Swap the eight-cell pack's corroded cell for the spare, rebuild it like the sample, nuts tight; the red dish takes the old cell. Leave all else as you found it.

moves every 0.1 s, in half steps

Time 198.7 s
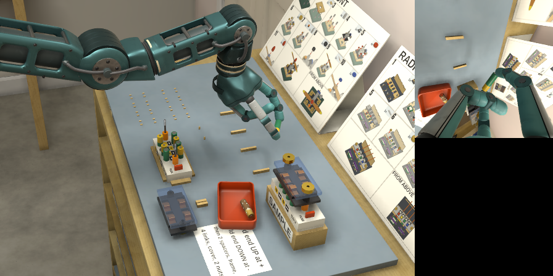C537 R536694518559581493579441484049t500529607i530517658m471517657e454642496

R508512503498462496500
R506512504497462497500
R503512503497464497500
R502512504497464497500
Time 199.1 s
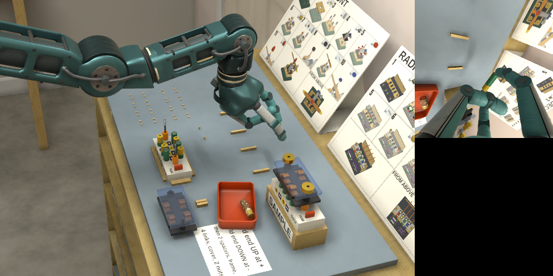C537 R537697519560579508579439508049t500529606i530517658m471517657e454645494

R499514503497462499500
R496514502497462499500
R494514501497464499500
R492512501496464500500
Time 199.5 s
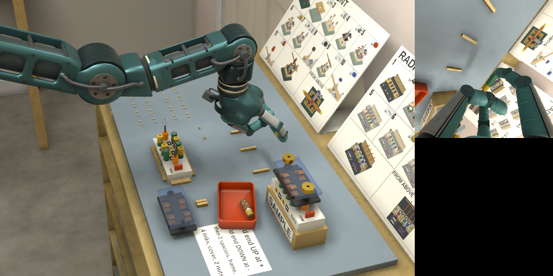C537 R536699520557579523573439531049t500529607i530517658m471517657e454647491

R489514500496462500500
R487516499496462500500
R486516498496464500500
R485514496496464502500
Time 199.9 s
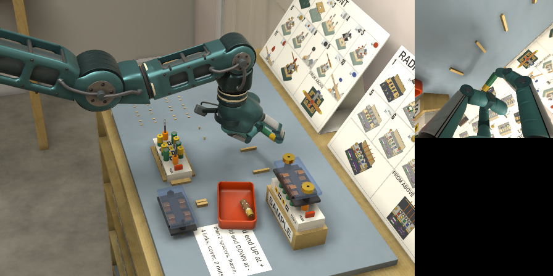C537 R533703520549580535561440552049t500529606i530517658m471517657e453650490

R482516495496462502500
R480516496496462502500
R480516494496464502500
R479516492495464502500
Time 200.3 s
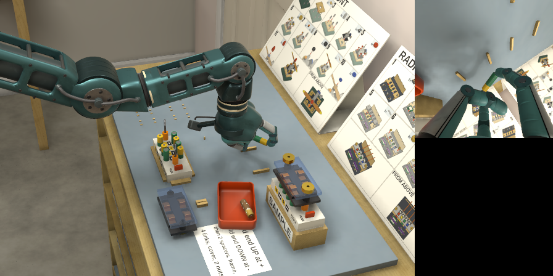C537 R528706519536582544545443568049t500529607i530517658m471517657e452652487

R475516489495462504500
R475516487495462504500
R474516485495464504500
R472516486495464504500
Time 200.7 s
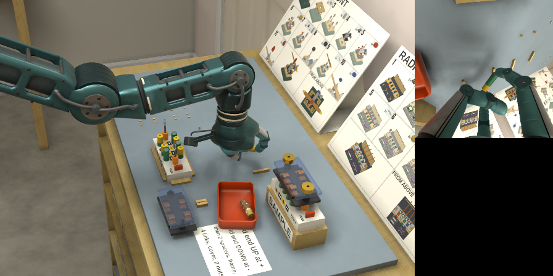C537 R522710516520585550526447580049t500529606i530517658m471517657e452654486

R473516484495464504500
R474514481495466504500
R477512484496472506500
R482510488497478503500
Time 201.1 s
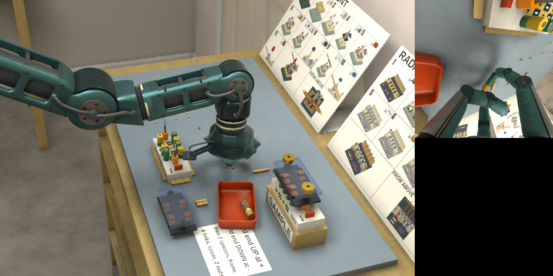C537 R517713513505586550508450586049t500529606i530517658m471517657e451656484

R490504493498488501500
hold
hold
hold
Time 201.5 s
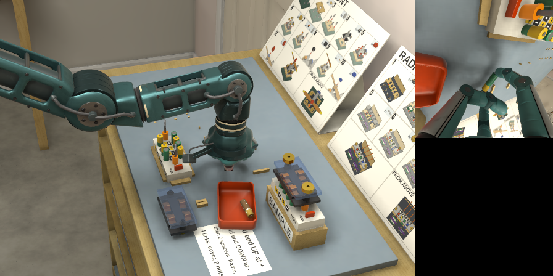C537 R516714512504587550505450587049t500529607i530517658m471517657e450657483

R498502501
hold
R500504500
R500506500
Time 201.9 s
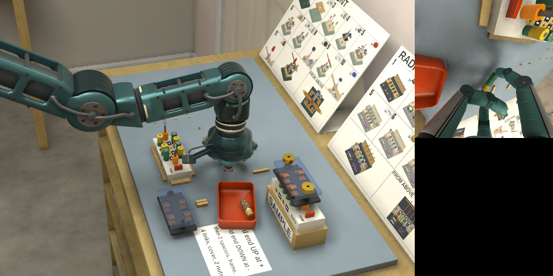C537 R516714512504587550505450587049t500529606i530517658m471517657e450657484

R500508500
R500510500
hold
R500504500
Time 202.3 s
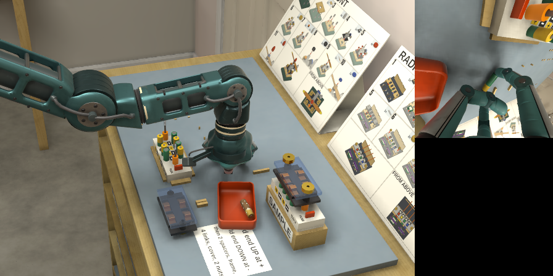C537 R516716512504587550505450587049t500529607i530517658m471517657e450657484

hold
hold
hold
Ri503502500m494504500
Ri505503500m491505500
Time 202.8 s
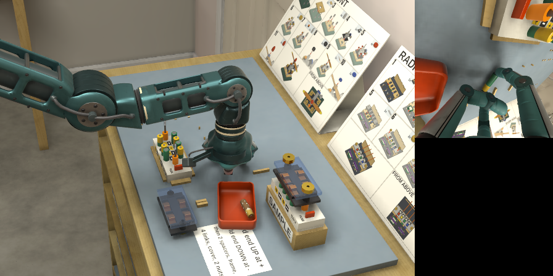C537 R516716512504587550505450587052t500530606i531518658m468519657e450657484

Ri506503500m490506500
Ri503502499m496502499
Ri502501498m499500498
Ri503502498m500500498
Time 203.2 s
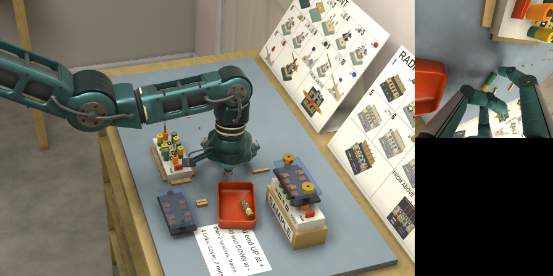C537 R516716512504587550505450587059t500529606i535520656m463522656e450657483

Ri503501498m500500498
Ri501501498m501500498
Ri499500498m502499498
Ri498499498m502499498
hold
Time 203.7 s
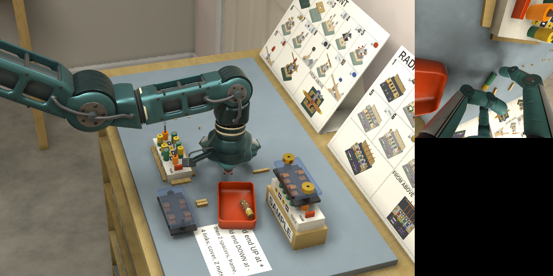C537 R516716512504587550505450587057t500529607i535520653m465520653e450657483

hold
R500496500
R500492500
R500488500
R500484500
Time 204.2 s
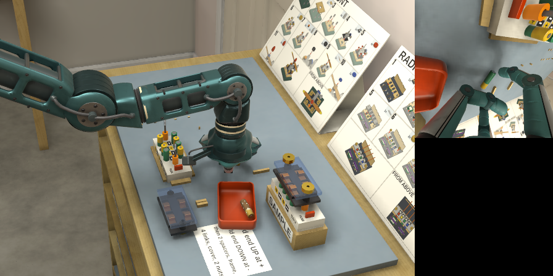C537 R516715512504587550506450587057t500530606i535520653m465520653e450657484

R500484500
R500484500
hold
hold
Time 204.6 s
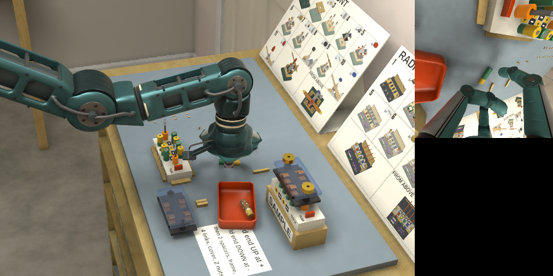C537 R516712512504587550505450587057t500529606i535520653m465520653e450657484

hold
Ri494496501m506496501
hold
Ri493496501m507496501
Ri492495500m508496500
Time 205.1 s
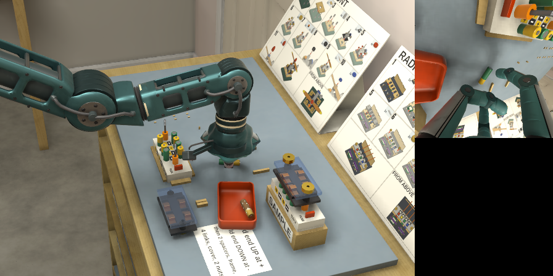C537 R516712512504587550505450587048t500529607i529517654m470517654e450657484

Ri492495500m508495500
Ri491495499m509495499
Ri493496499m508496499
hold
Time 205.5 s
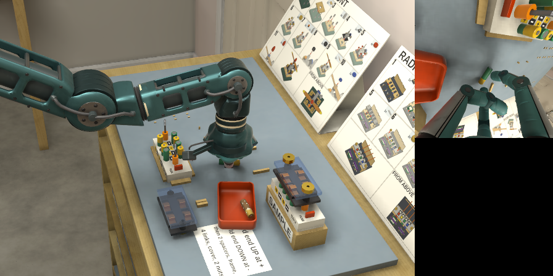C537 R516712512504587550505450587033t500529606i519511653m480511653e450657484

hold
R498498501499496498500
R499496503497492497500
R499496503493488494500
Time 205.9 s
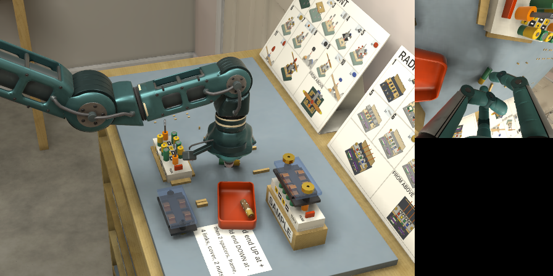C537 R516711512503587549502451587030t500529607i517510653m483510653e450657484

R501494502489484490500
R499494503485478487500
R499492503483474486500
R497494503482472484500
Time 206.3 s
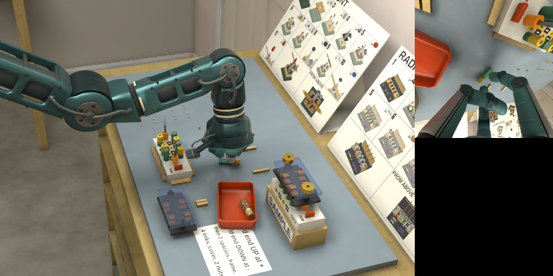C537 R516710513504591540485461591030t500530606i517510653m483510653e448659487

R498494505482472484500
R496494506482472484500
R496494506482472484500
R496496506482472484500
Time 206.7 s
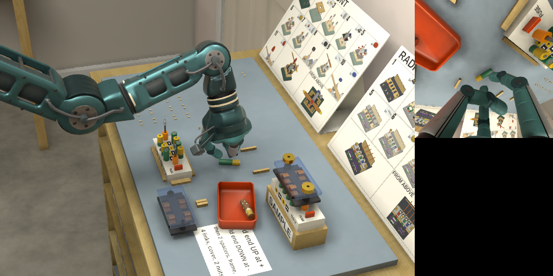C537 R515709513508595529462476589030t500529607i517510653m483510653e443664490

R496496506482472484500
R496498506482472484500
R496498506482474484500
R496498506484474483500
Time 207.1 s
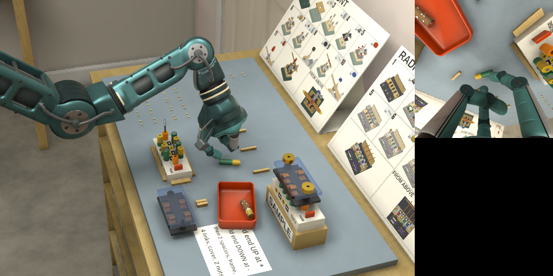C537 R514708514515597518442494581030t500529607i517510653m483510653e438668492

R496498506484472483500
R496500506482472484500
R496500506482472484500
R494500507482472484500
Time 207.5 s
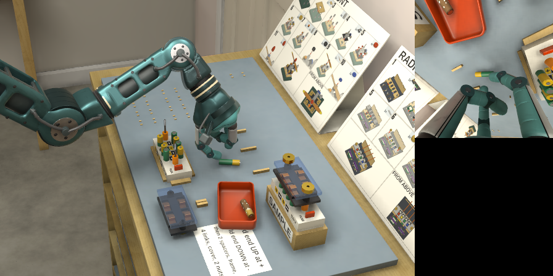C537 R514708515524597509427512567030t500529606i517510653m483510653e431674493

R496500506482472484500
R496500506482472484500
R495500504484474483500
R495502504484472483500
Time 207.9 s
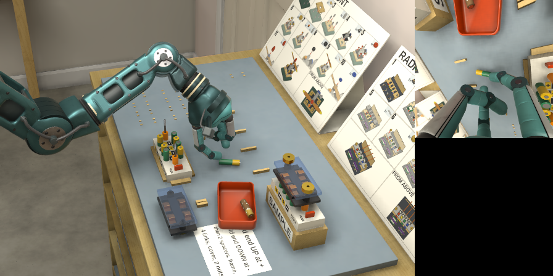C537 R513708516534594502417529548030t500529607i517510653m483510653e425679492

R495502504482472484500
R497502503482472484500
R497502503482472484500
R497502503485474485500
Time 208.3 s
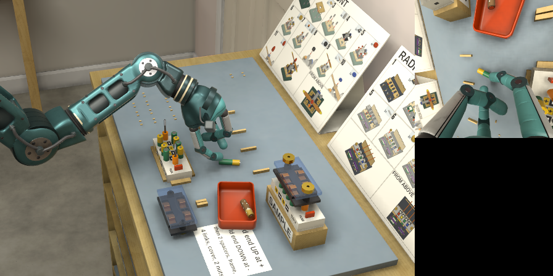C537 R513708517545589497414544524030t500529606i517510653m483510653e418683490

R496502502485476485500
R498502501487478486500
R500502500490484492500
R500500500494492496500
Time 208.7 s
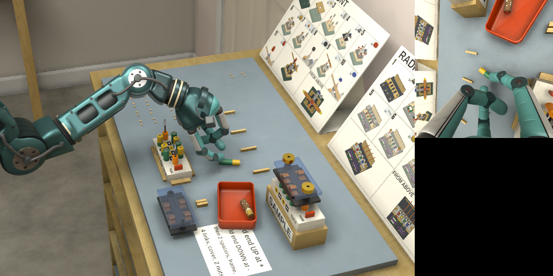C537 R513708517553584496416553506030t500529607i517510653m483510653e413686487

hold
hold
R499504498502500499500
R499508498502498499500
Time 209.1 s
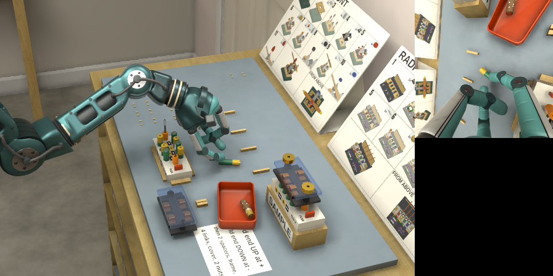C537 R513709517554584497416554505030t500530606i517510653m483510653e412687486

R499512498
R497516499
R497518499
R498518501
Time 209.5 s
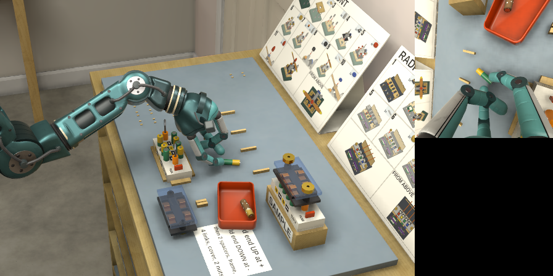C537 R512712517554584497416554504030t500529607i517510653m483510653e411687486

R500516500
R500514500502498499500
R500510500
R500506500500500500500
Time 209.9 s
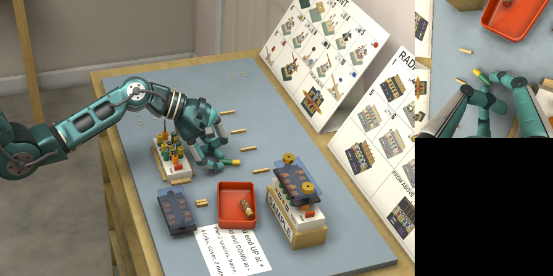C537 R512715517555584498416555504030t500529607i517510653m483510653e410688485

R500504500
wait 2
R500502500i500500499
R500500500m500500499
R500498500
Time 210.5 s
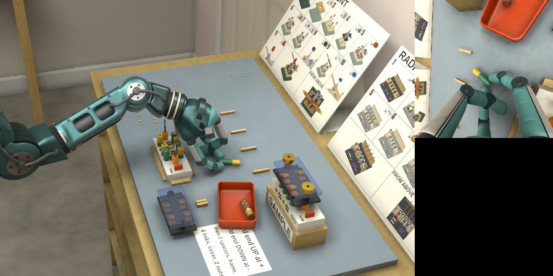C537 R512715517554584498416555504029t500530606i517510652m483510652e411688485

hold
Ri500500501
Rm500500501
hold
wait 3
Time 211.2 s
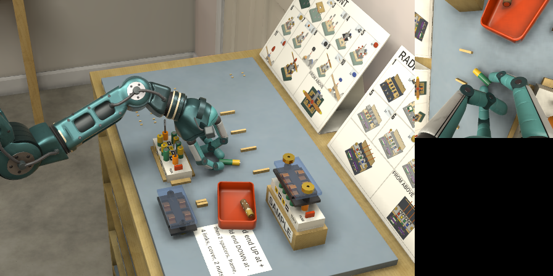C537 R512715517554584498416555504029t500530606i517510653m483510653e411688485

hold
Ri490494498m510494498
Ri489494497m511493497
Ri488493497m512493497
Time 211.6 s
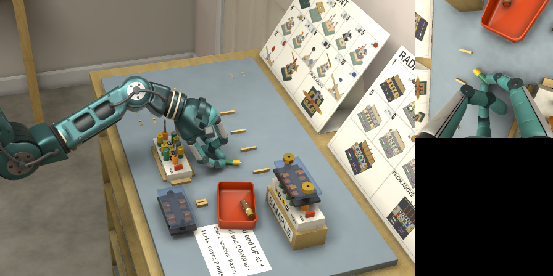C537 R512714517555584498416555504020t500529606i511506652m489506652e411688485

Ri488493495m512493495
Ri488493494m512493494
hold
Rt500500498
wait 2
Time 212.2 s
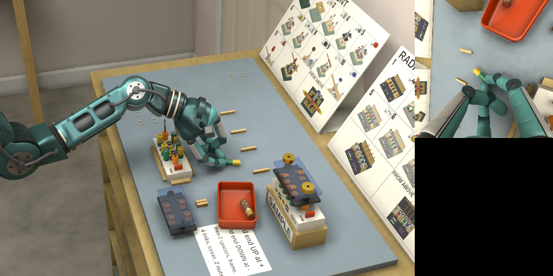C537 R512714517555584498416555504019t500529605i510506653m490506653e411688485

R501500502
hold
R502498499
R502496499
R500494500
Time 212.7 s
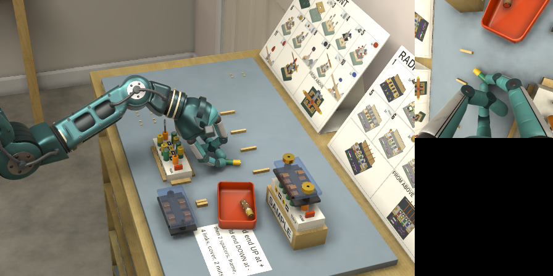C537 R512714517554584498416554504019t500529605i510506653m490506653e411688485

R501492502
R500492500
R500494500
R500494500
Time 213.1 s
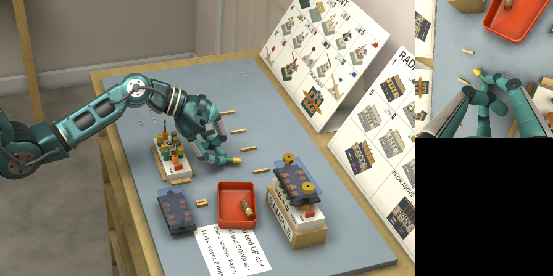C537 R512713517554584498416554504019t500529605i510506653m490506653e411687485

R500490500
R500488500
R500488500
R500488500
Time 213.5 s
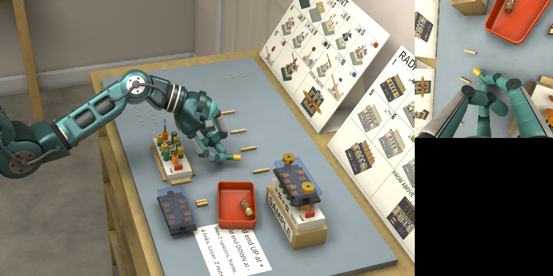C537 R512710517554584498416555504019t500529605i510506653m490506653e411687486

R500490500
R500494500
hold
hold
hold
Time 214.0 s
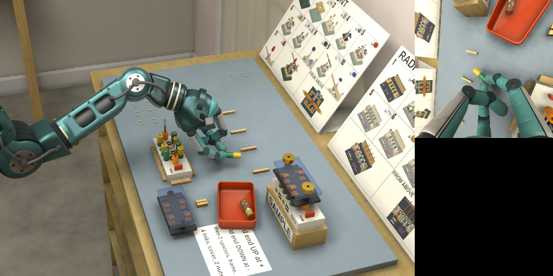C537 R512709517554584498416555504019t500529605i510506653m490506653e412687486

hold
R500492500e501492502
R500478500e501478502
R500464500e501464502
R500454500e501458502
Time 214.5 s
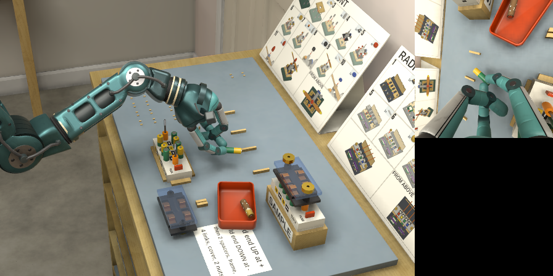C537 R512705517554584498416555504019t500529605i510506653m490506653e412683486

R500446500e503456503
R500452500e501458502
R500458500e500458500
R498460501498500501500e500458500
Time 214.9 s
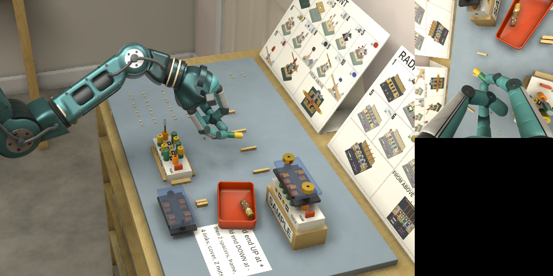C537 R512694517554584498416554504018t500529605i510506653m490506653e412674486

R500460500e500458500
R500458500e500458500
R499458498e500458500
R500458500e500458500
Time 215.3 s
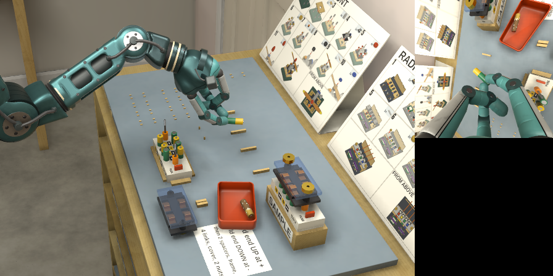C537 R512685517554584497416554504019t500529605i510506653m490506653e412664486

R500462500e497460499
R500472500e497460499
R500486500e497476497
hold
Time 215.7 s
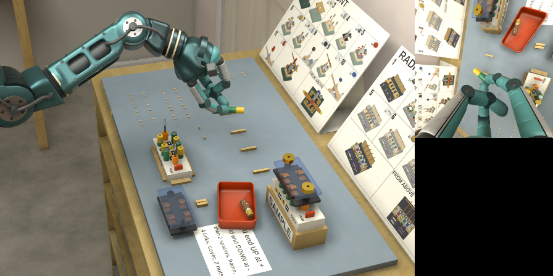C537 R512679517554584497416554504019t500529605i510506653m490506653e412657486

hold
hold
hold
R498498501503502501500
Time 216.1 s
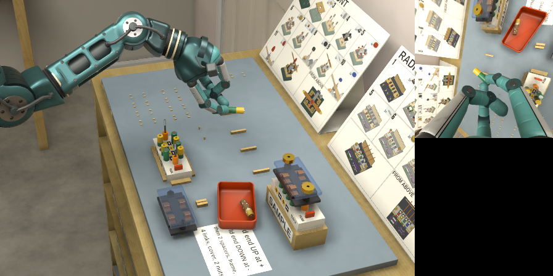C537 R512679517554584497416554504019t500529605i510506653m490506653e412657486

R498498501505506506500
R498498501509508511500
R497498499512512517500
R495498498516516521500
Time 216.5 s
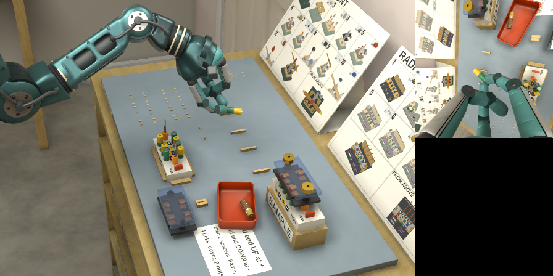C537 R512679517546589500412545514019t500529605i510506653m490506653e415656487

R491498500520518524500
R487498499520518526500
R484498498520520526500
R481498497520520526500
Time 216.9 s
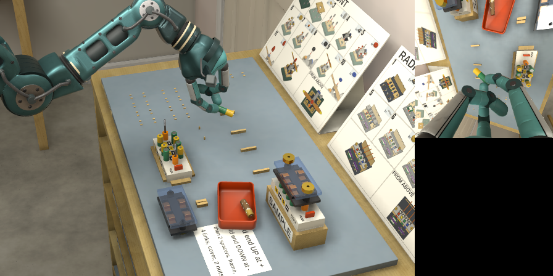C537 R509679517531595508409527530018t500529605i510506653m490506653e420652488

R478500499519518527500
R476500500519518527500
R473504499520520526500
R473504499520520526500
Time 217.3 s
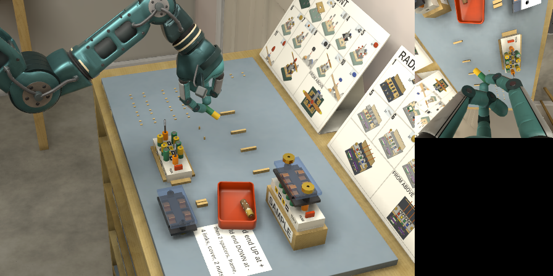C537 R502680517513597521412501548019t500529605i510506653m490506653e424650488

R471504500520518526500
R469506499520518526500
R469508499520518526500
R469510499519518527500
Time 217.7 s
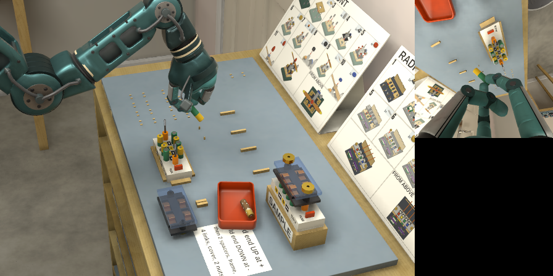C537 R495681518498594535421477557019t500529605i510506653m490506653e426650485

R471512498519518527500
R471514498520520526500
R471514498520520526500
R471516498520518526500
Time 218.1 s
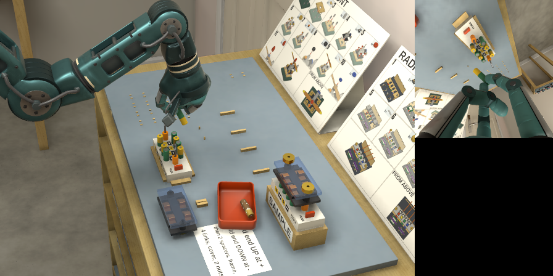C537 R488684518487586550437454562019t500529605i510506653m490506653e426650482

R473518499520518526500
R478522499520518526500
R478524499520518526500
R479526498520518526500
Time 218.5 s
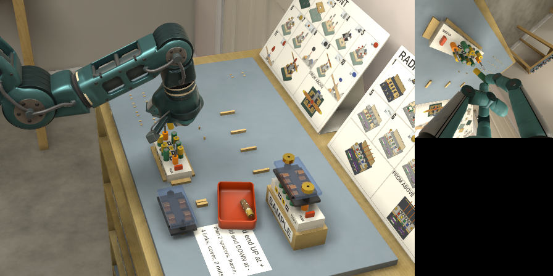C537 R483688518479573565456434561019t500529605i510506653m490506653e425652478

R484528498519518527500
R488528499518518525500
R490528498519518522500
R495526498515516519500
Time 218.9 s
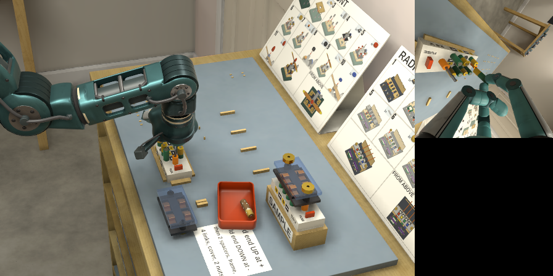C537 R480694518476559577478419555018t500529605i510506653m490506653e425652474

R496522500511512515500
R497512499506506508500
hold
hold
R502502499
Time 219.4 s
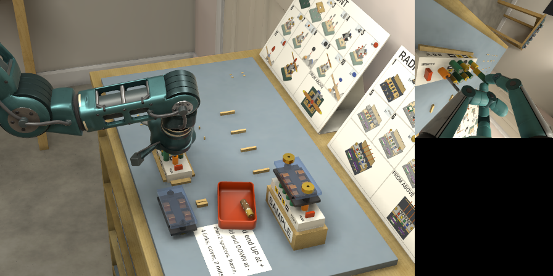C537 R480696518476555580485416553019t500529605i510506653m490506653e425652473

R502504499
R502508499501498497500
R502512499
R500518500
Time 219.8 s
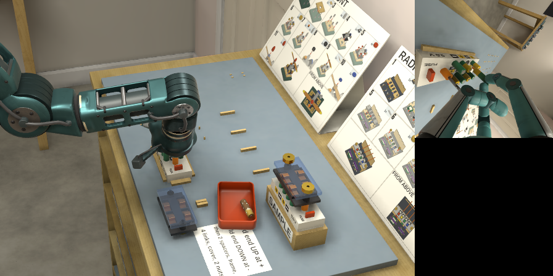C537 R480698518476555580483416552019t500529605i510506653m490506653e425652473

R500520500
R500520500
R500518500
R502516499
